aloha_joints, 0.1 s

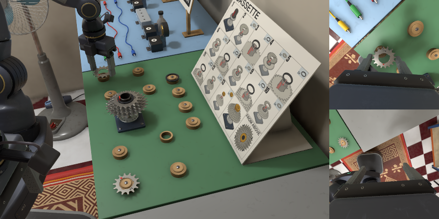R joints -2 0 2 89 -20 92 4, 372 -296 246, 0 0 -100, 0 -100 0, 110. L joints 6 -2 -23 121 -23 52 50, 289 385 46, 0 0 -100, 91 -41 0, 69. Torso joints 408. Base. Camera 634 -540 665, -12 76 -64, 99 10 -7
[0.112, -0.026, -0.396, 2.115, -0.399, 0.916, 0.867, 0.63, -0.038, 0.002, 0.034, 1.561, -0.349, 1.605, 0.065, 1.00, 0.408, 0.000, 0.000, 0.000]

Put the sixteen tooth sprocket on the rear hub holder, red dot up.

[0.029, -0.041, -0.308, 2.082, -0.403, 1.018, 0.866, 0.54, -0.038, 0.002, 0.034, 1.560, -0.349, 1.604, 0.065, 1.00, 0.408, 0.000, 0.000, 0.000]
